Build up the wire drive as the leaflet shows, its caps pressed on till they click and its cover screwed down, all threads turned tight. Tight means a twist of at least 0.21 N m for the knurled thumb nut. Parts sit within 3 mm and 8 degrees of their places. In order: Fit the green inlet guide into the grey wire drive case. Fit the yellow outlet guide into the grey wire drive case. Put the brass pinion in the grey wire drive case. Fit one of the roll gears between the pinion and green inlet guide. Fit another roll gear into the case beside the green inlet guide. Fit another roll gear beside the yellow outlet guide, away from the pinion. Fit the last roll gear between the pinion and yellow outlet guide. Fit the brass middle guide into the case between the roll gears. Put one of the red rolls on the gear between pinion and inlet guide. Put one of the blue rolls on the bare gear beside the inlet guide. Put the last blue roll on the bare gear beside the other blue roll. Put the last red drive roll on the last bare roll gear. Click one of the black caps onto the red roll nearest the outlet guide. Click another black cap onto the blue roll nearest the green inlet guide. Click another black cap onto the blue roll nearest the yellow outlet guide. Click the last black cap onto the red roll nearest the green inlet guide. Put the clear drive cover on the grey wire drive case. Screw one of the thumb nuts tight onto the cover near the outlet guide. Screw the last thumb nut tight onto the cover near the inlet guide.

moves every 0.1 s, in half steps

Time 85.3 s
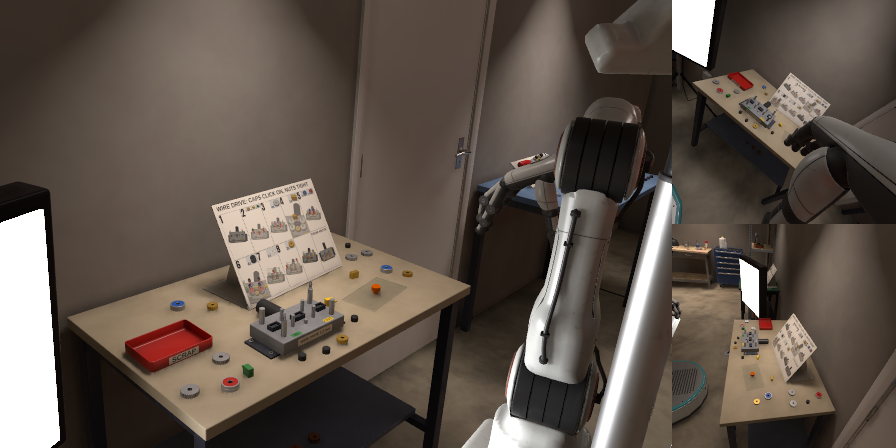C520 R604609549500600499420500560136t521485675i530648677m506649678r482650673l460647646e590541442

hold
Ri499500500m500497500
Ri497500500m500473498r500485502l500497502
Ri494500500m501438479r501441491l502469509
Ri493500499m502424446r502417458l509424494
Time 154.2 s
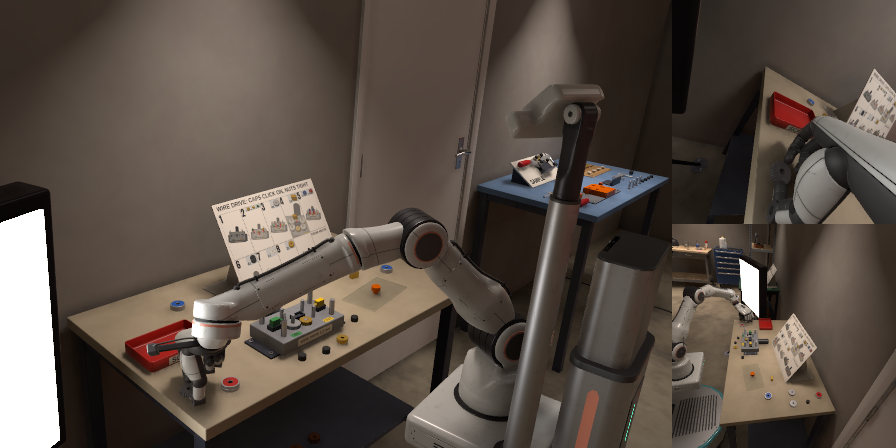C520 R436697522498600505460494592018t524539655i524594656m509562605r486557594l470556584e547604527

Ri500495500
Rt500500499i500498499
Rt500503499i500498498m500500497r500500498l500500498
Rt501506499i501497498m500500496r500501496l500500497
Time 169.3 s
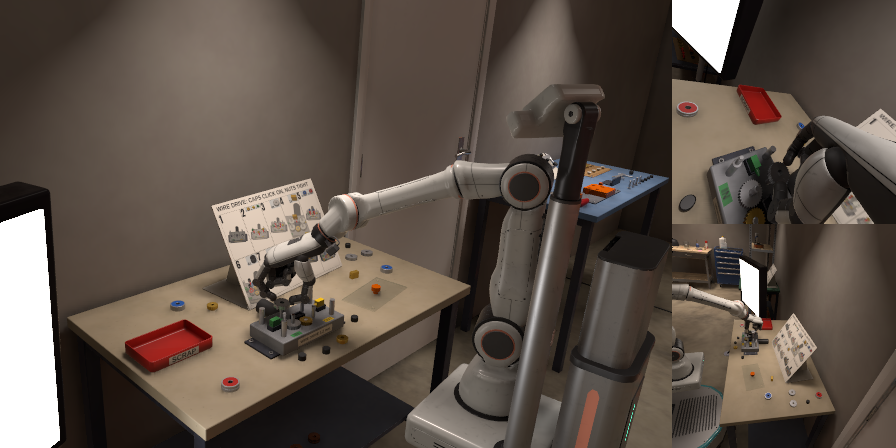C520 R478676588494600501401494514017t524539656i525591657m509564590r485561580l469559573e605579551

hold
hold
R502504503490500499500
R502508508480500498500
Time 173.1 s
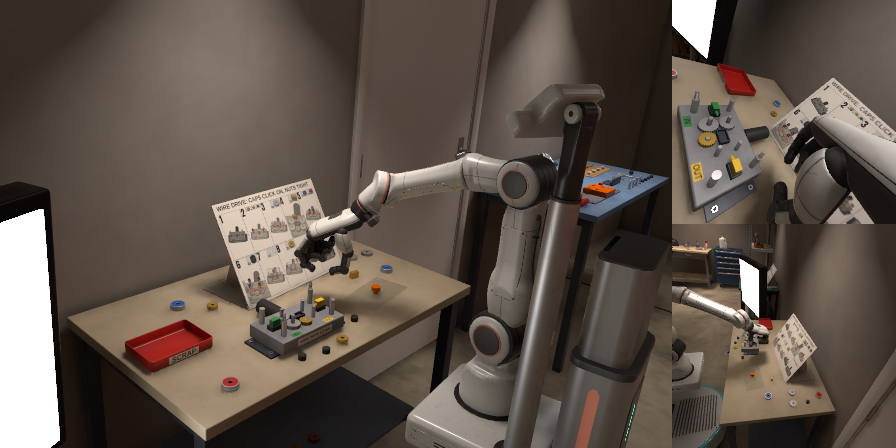C520 R503671625494600499401494513020t524538655i524595657m509562605r486557594l469555584e604579552

R550502603
R548502602
R543502602
R539502602
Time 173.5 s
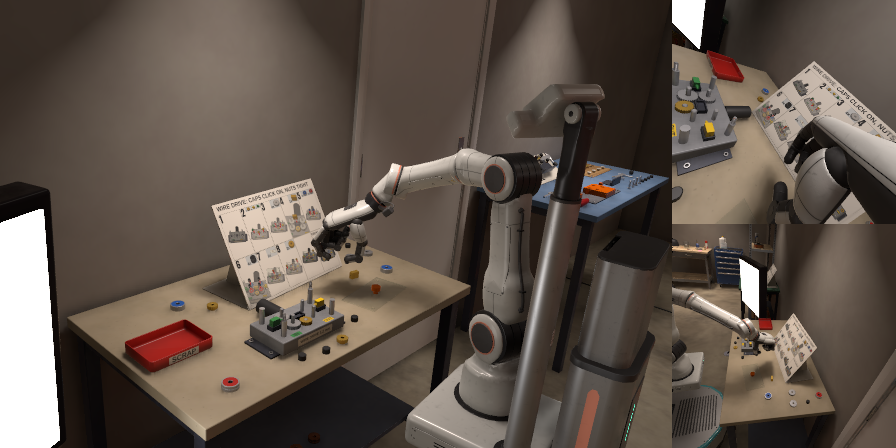C520 R513671647493600499401493512020t524538655i524595657m509562605r486557594l469555584e599580563

R536502606
R533500604
R530500603
R526500605
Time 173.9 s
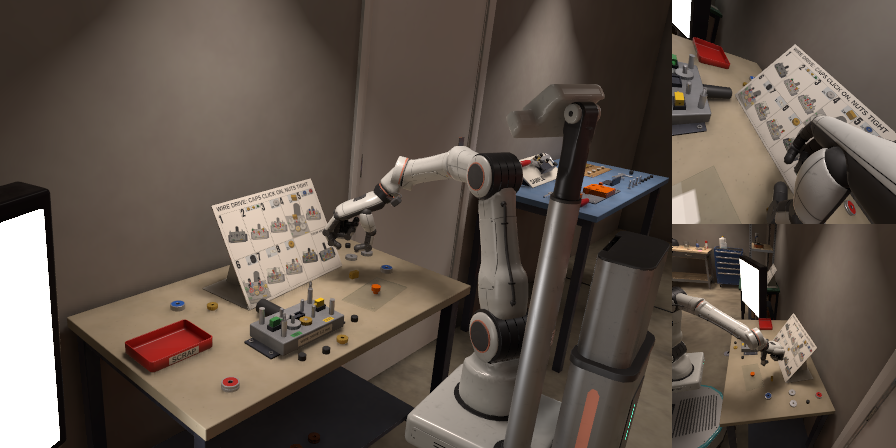C520 R520671670494600499401494512020t524538655i524595657m509562605r486557594l469555584e594584579

R523500607
R520500606503500501500
R516500604
R513502606
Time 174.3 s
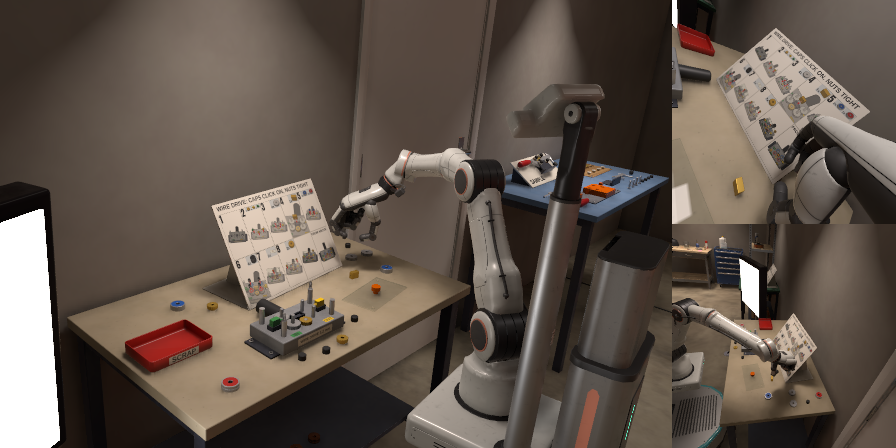C520 R524671693494600499401494512020t524538655i524595657m509562605r486557594l469555584e591593598

R509516603503500501500
R508534597
R504556579503500501500
R503572561
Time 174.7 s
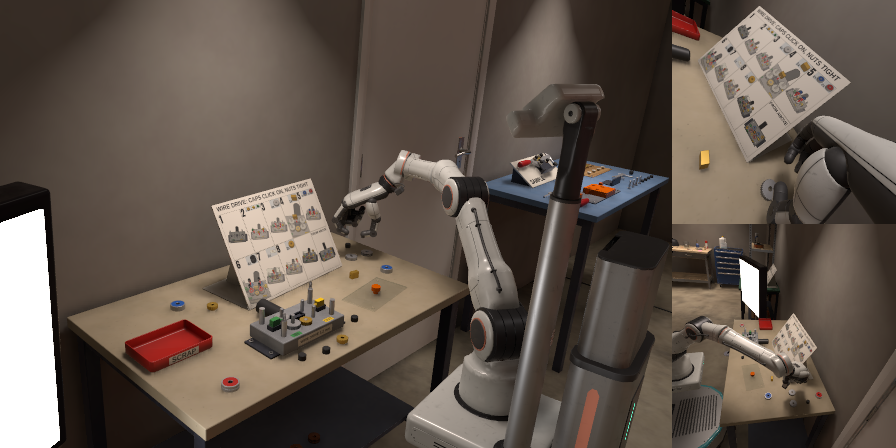C520 R526679714494600499401494511020t524538655i524595657m509562605r486557594l469555584e589610616

R501570537
R499554514
R499528503
hold
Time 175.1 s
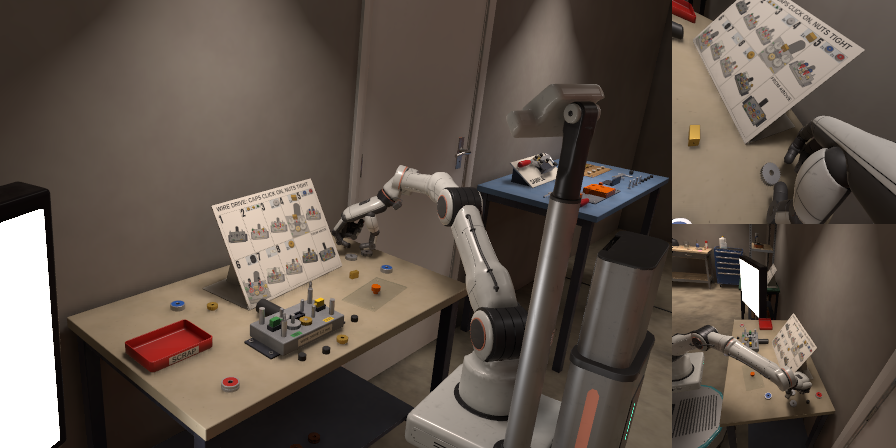C520 R527691720494600499401494512020t524538655i524595657m509562605r486557594l469555584e588617622

R498496497
hold
hold
hold
R498496497
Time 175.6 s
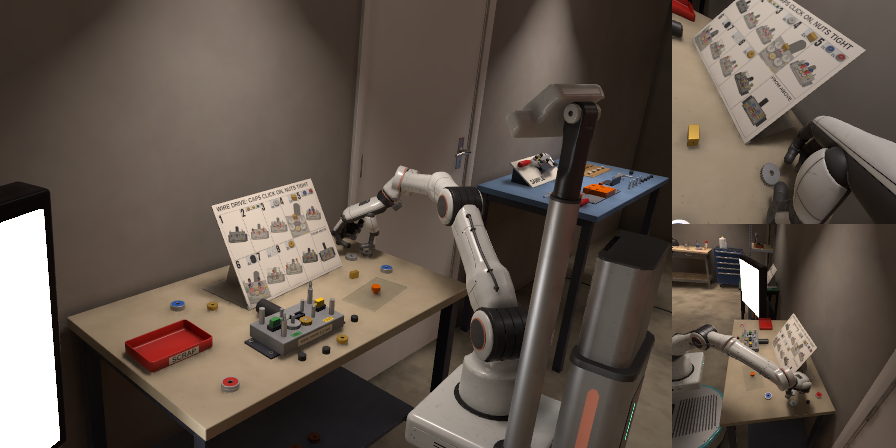C520 R526691720494600500401494512020t524538655i524595657m509562605r486557594l469555584e588616621

hold
hold
R501496497
hold
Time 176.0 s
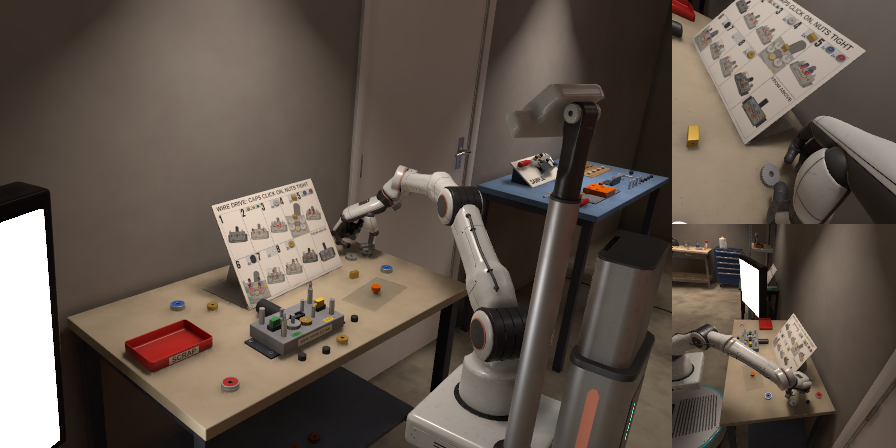C520 R526691720494600500401494512020t524538655i524595657m509562605r486557594l469555584e588616621

hold
R494514490t500496500i500504500
R490530483
R492532486
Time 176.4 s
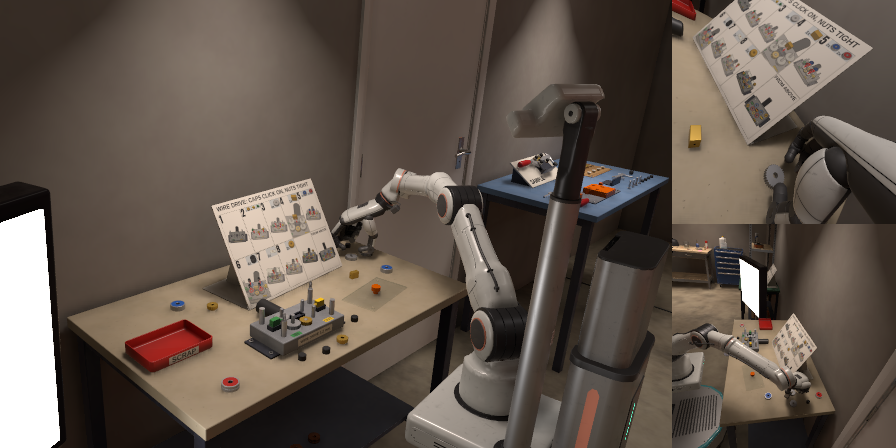C520 R525694718494600500401494512024t524535655i524598657m509562605r486557594l469555584e588615620

R499522494
R502512499
R502504499
hold
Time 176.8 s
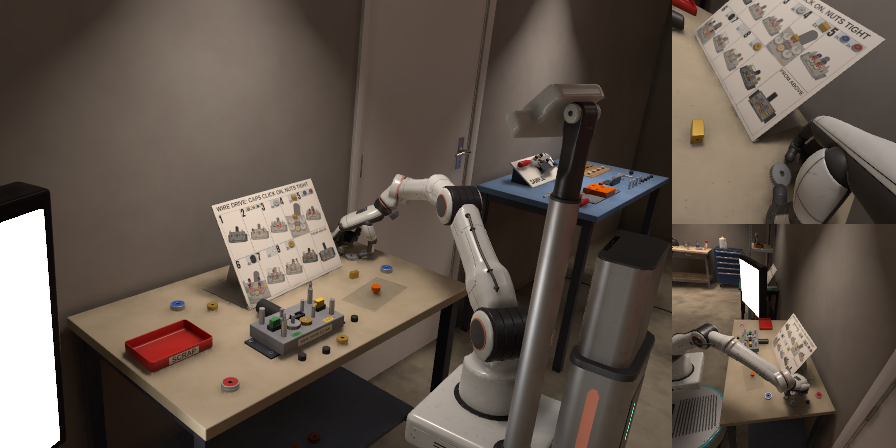C520 R524698718494600500401494512025t524534655i524599657m509562605r486557594l469555584e587616621

hold
Rt500508500i500494500
hold
Ri500494500
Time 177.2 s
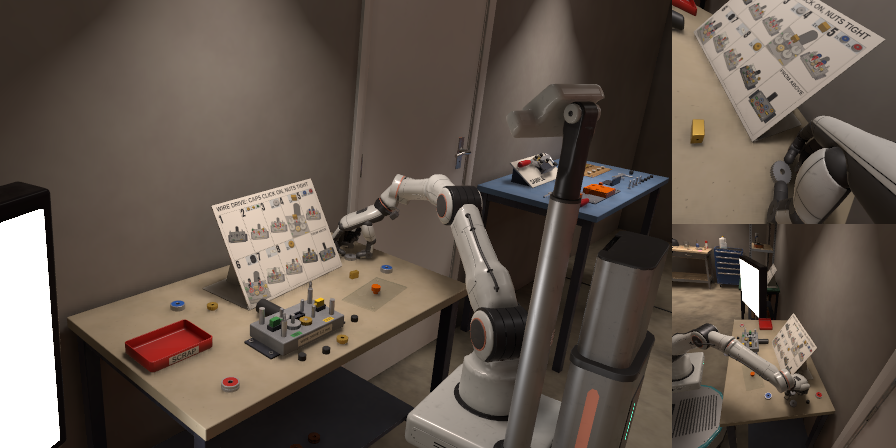C520 R525698718494600500401494512017t524540655i524595657m509562605r486557594l469555584e587616621

Rt500497500i500499500
Rt500500499i501496498m500500499r500501499l501500499
Rm500500497r500501497l501501498
Rt501503499i501495498m500500496r500501496l501501497
Rt500503499
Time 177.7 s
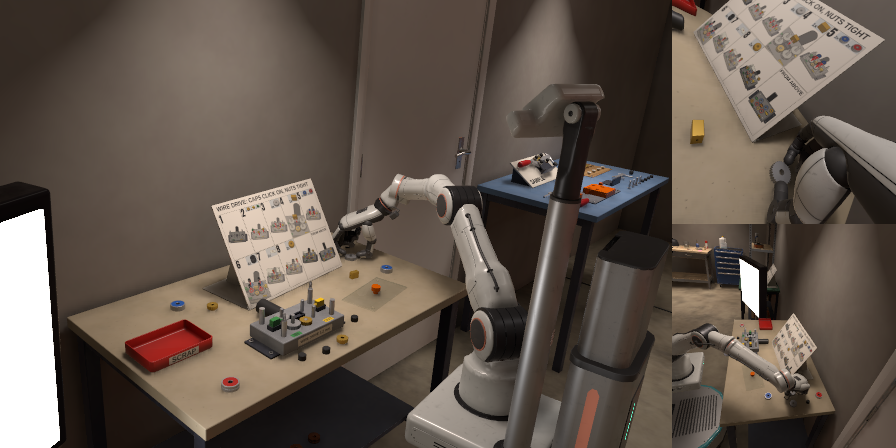C520 R524697718494600500401494512017t524539654i525592656m509562602r486558591l470556582e587616621

R501498497m500500498l500500498
Rt500504499r499500498
Rt501505499i501495499m500500498l500500498
R501492497m500500498r500501498
R501480497t501506498i501494498m500500498r500501498
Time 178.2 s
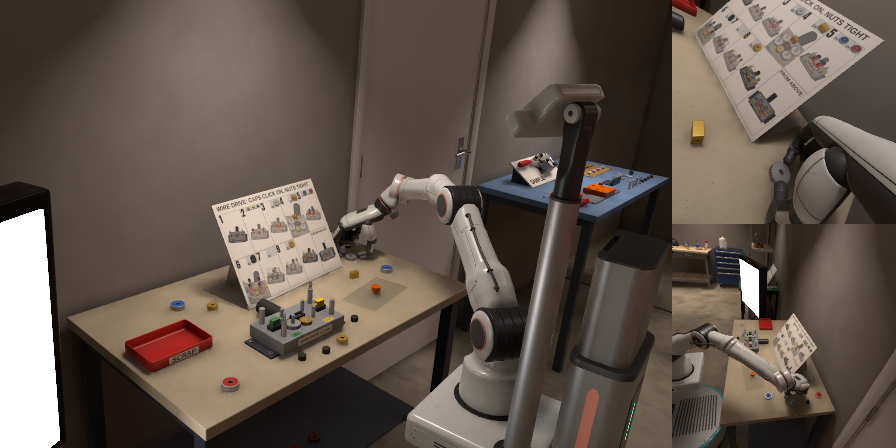C520 R525697717494600500401494512016t524539655i525592657m509562599r486558588l470557579e587616620

R500464496t501507498i501493498m500500498r500501498l501500499
R502450492
R506432483t501509497i501492497m500500498r500501498l500501498
R510414469t501510497i501491496m500501498
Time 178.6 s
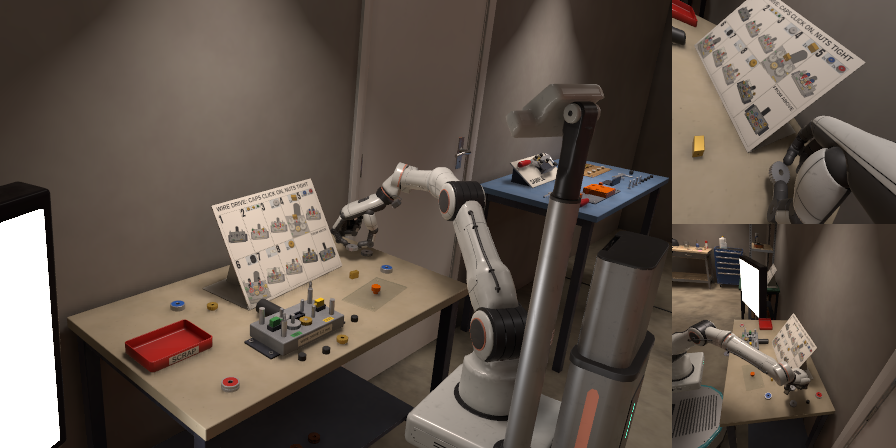C520 R525685715493600501401493512016t524540655i524592657m509562597r486559586l469557578e588612618

R513410451500502500500
R516414433t501511496i502489495m500500498r500500498l501500499
R516430417499502498500
R516448405499504498500
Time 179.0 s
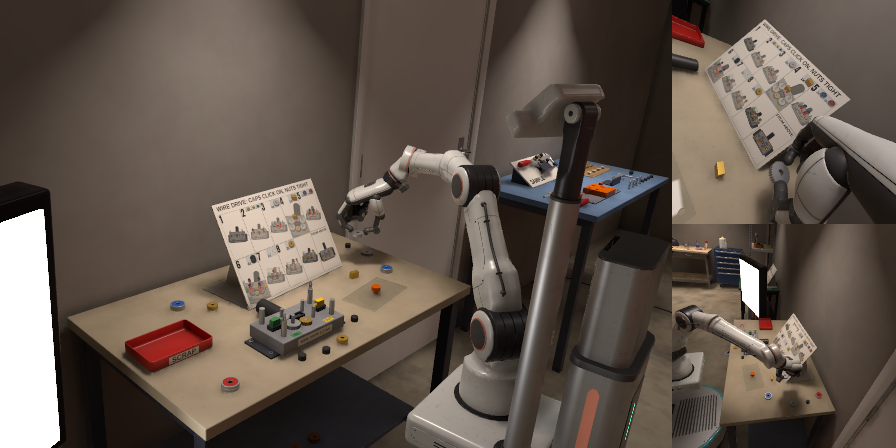C520 R528669700493600502401493514016t524540655i524592657m509562594r486559584l470557576e592597603

R515466394t501513495i502488494m500501498r499501498l500501498
R512482389497502499500
R505494389496504498500t501514495i502486494m500501498r499501498
R498496385
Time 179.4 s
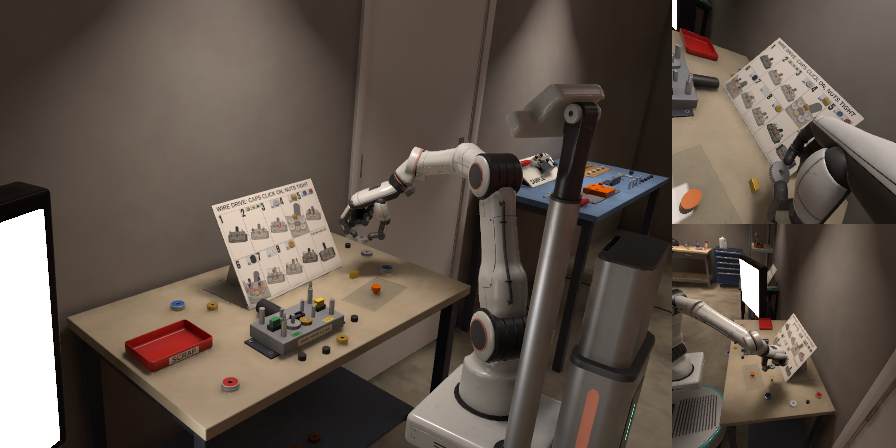C520 R530666677494600502402494517017t524540655i524592657m509563592r485560582l469558575e596585581

R492496387497502499500t502515494i503485493m500500498r500501498l500500499
R486498388497502499500
R479498388497502499500t502516494i503484493m500500498r500501498l500501498
R471498390497502499500
